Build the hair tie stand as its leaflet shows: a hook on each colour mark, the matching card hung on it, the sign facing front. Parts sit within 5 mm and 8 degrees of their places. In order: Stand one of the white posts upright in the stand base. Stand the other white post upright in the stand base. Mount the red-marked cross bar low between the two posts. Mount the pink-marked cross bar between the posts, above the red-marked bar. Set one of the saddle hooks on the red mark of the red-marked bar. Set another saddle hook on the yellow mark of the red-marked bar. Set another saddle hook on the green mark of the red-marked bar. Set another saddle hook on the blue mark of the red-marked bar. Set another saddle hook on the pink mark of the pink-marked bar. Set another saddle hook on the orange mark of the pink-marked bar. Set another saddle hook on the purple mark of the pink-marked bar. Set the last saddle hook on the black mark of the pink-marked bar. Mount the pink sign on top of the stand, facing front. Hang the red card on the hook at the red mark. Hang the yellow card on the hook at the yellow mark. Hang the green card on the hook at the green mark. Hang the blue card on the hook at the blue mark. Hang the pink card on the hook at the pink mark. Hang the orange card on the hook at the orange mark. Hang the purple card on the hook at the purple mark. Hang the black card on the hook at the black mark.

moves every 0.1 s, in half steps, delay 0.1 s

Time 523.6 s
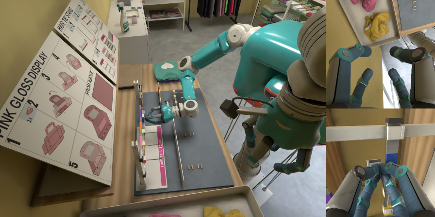C546 R474671396402519491520568429000t500493624i507500623m500507624r493500623e529649472 L543578294500600500444500583042t500528623i528500623m500472623r472500623e610550282

R500510502i496499498r507499496
Ri496499498r507499496
Ri496499498r507498497
Ri496499498r507498497
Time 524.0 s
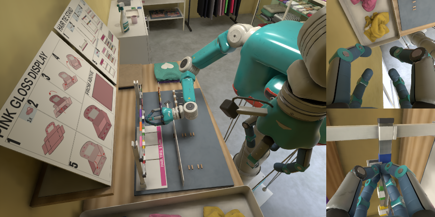C546 R474674396402518490520568429000t500494624i507500623m500507624r493500623e530650472 L543578294500600500444500583042t500528623i528500623m500472623r472500623e610550282

Ri496499498r507498496
R502498502i496499498r507498496
R502504502i496499498r507498496
R502512500500502498500i496499498r507498496
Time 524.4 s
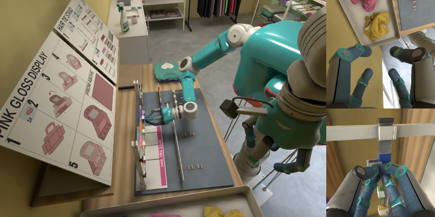C546 R474674396402518490520568429000t500494624i507500623m500507624r493500623e530650472 L543578294500600500444500583042t500528623i528500623m500472623r472500623e610550282

R502516500i496499498r507498496e498502492
R500514500i496499498r507498496
R500508502i496499498r507498496
Ri496499498r507498496
